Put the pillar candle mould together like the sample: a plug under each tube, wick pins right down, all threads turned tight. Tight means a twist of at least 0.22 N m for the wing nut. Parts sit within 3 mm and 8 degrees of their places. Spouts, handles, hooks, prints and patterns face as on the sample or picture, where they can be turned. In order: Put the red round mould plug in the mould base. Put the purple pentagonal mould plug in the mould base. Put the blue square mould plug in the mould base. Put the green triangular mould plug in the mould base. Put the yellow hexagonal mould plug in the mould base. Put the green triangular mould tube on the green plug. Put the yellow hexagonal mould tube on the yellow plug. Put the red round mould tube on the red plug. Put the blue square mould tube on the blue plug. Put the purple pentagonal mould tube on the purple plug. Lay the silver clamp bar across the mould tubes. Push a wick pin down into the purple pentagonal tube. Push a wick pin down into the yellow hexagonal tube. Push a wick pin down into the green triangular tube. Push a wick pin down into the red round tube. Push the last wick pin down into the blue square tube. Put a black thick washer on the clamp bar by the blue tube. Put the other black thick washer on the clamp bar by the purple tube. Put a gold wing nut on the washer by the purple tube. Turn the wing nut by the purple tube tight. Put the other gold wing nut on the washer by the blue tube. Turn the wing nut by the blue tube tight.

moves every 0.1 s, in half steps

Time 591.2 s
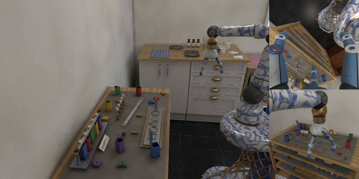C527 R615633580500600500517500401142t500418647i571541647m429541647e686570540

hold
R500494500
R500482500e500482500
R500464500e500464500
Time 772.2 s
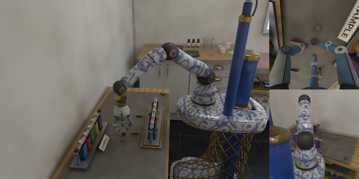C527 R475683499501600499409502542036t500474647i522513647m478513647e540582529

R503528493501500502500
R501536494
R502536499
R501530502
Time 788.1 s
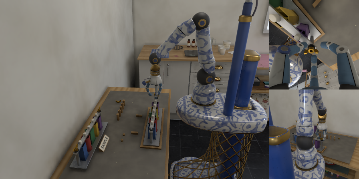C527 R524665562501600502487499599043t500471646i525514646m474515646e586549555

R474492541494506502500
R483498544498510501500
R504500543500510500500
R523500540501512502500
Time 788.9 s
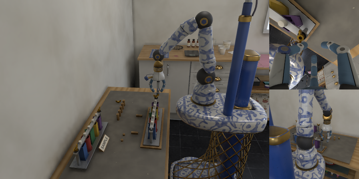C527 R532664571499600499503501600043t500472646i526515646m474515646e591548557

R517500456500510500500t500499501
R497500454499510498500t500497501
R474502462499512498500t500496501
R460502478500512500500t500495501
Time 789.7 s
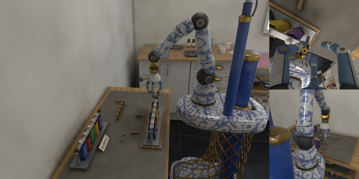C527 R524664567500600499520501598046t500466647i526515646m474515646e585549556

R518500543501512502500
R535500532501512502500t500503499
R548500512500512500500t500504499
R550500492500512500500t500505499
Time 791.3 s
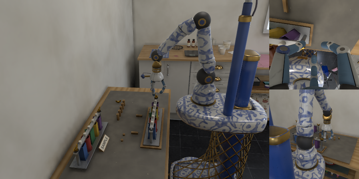C527 R530665571500600499553501585047t500465648i526515646m474515646e589549557

R548500498502512499500
R545500478502512499500t500506498
R530500462500512500500
R511500450500512500500t500503499
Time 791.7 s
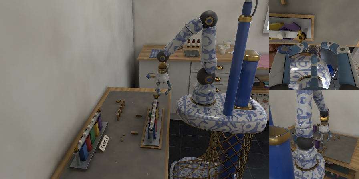C527 R537665566499600500561501579042t500473646i526515646m474515646e597548557

R487500454499512498500
R469502463499512498500t500498501
R457502485500512500500t500496501
R456502505500510500500t500495501
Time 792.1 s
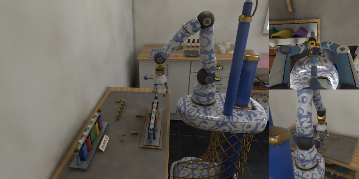C527 R531665561500600500568500574042t500474646i526515646m474515646e593548556

R465500527500512500500t500494501
R481500541498512501500t500495501
R504500543498512501500t500497501
R523500540501512502500
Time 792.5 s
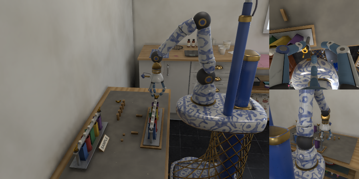C527 R529665568500600499574501568047t500466647i526515646m474515646e588549556

R539500525501512502500t500502500
R548500505500512500500t500503500
R546500483502512499500t500505499
R535500466502512499500t500506499
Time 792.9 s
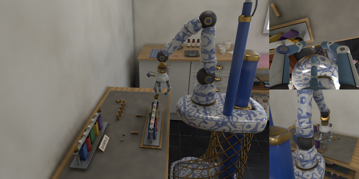C527 R536665569499600500579501561046t500466648i526515646m474515646e596548557

R516500454499512498500t500506499
R497500450499510498500
R474500460500510500500
R461500475500512500500t500498500
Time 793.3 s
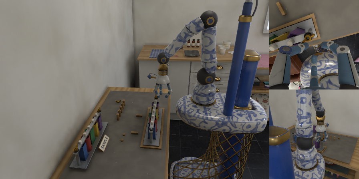C527 R536665559499600500585500553041t500475646i526515646m474515646e597548556

R457502499499512498500t500496501
R461502518500510500500t500495501
R477500517498506501500t500494501
Rt500495501
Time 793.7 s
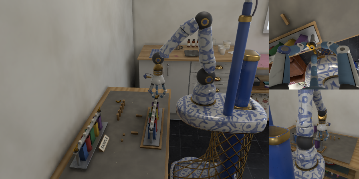C527 R529665561500600499588501548044t500470646i526515646m474515646e590548556

R499500503500502500500
hold
hold
R493500497
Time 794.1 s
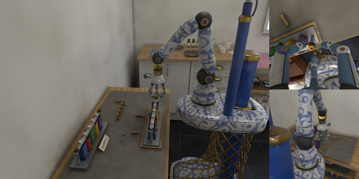C527 R529665561500600500588500548045t500468647i526515646m474515646e590548556

R486502493500492500500
R488502493500454500500t500501500
R496500498501416502500t500502500
R501498502501394502500
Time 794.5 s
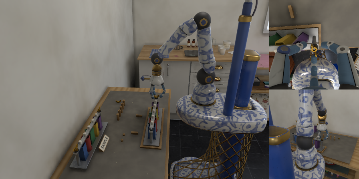C527 R527666560499600500561501579044t500469647i526515646m474515646e588549556

R501498502502390499500
R499500498502390499500
R500500500500390500500
R500500500500390500500
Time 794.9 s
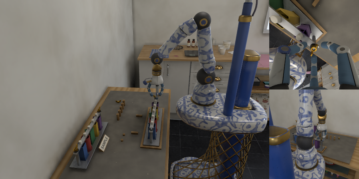C527 R527666560500600500485500599044t500470647i526515646m474515646e588549556

R500500500500390500500
R500500500502390499500
R500500500502390499500
R500500500502390499500
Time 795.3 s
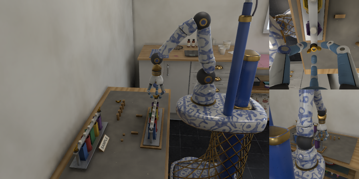C527 R527666560500600500418500558044t500470647i526515646m474515646e588549556

R500500500500390500500
R500500500500390500500
R500498500502390499500
R500498500502390499500
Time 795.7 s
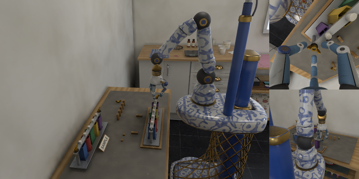C527 R527666560500600500402500481044t500470647i526515646m474515646e588549556

R498500501502398499500t500504500i498499500m502499500
R492500505500434500500t500506500i496498500m504498500
R485500510t500506499
R487500509t500505499i496497500m504498500
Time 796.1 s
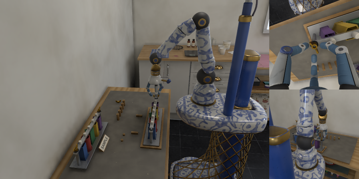C527 R526666561500600500417500445036t500475647i523514646m477513646e587549557

Rt500503500i496497500m504498500
Rm504498500
R502500499500502500500t500507498i491495497m509495497
R500500500500516500500t500501500i499500500m501499500
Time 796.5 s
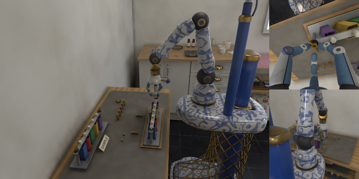C527 R525666562500600500416500446022t500481646i516509645m484510645e586549557

R501500502500532500500
R502500503500538500500t500497501
R502500503500538500500m499501501
R502498503500540500500
